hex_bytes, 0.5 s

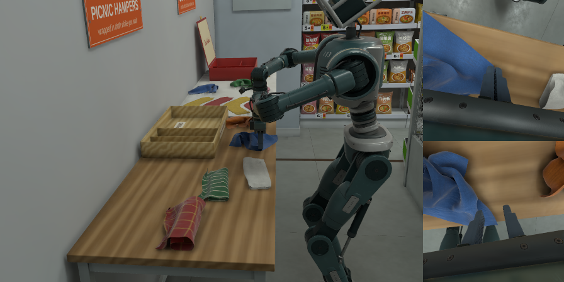R 202 618 2018, 0 100 -1, 5 1 100, 34. L 184 681 1821, 0 100 -1, -14 0 -99, 2. Base. Camera 706, -1 34 94, 100 4 0

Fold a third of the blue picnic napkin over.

7AB71B8428077F7990B106C08AF8028057F596DFFF800800800
